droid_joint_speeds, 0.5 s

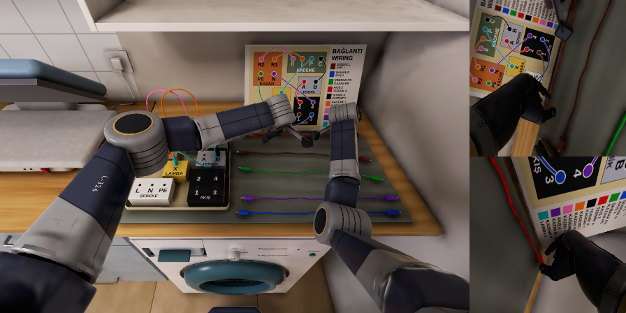R joints 6 52 10 51 -38 -54 -23, 701 -437 933, 0 -71 -71, 100 1 0, 11, tips 15 29 124, 15 66 125, 7 44 75, -10 40 66, -22 39 60. L joints -12 85 -94 48 51 -60 30, 643 -115 959, 22 30 -93, -82 57 -1, 12, tips 15 -28 124, 15 -66 125, 7 -44 74, -10 -40 66, -21 -39 59. Torso joints 593. Base. Head 0 48. Camera 114 -1 1452, 67 0 -75, 0 -100 0

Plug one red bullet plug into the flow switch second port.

[-0.01, -0.07, -0.10, -0.08, -0.27, 0.11, 0.22, 0.88, 0.000, -0.002, 0.002, -0.003, 0.002, 0.000, 0.000, 0.000, 0.000, 0.000, 0.000, 0.000, 0.000, 0.000, 0.000, 0.00, 0.00, 0.00, 0.00, 0.00, 0.00, 0.00, 0.87, 0.000, 0.000, 0.000, 0.000, 0.000, 0.000, 0.000, 0.000, 0.000, 0.000, 0.000, 0.000, 0.000, 0.000, 0.000, 0.000, 0.000, 0.000, 0.000, 0.00, 0.00]
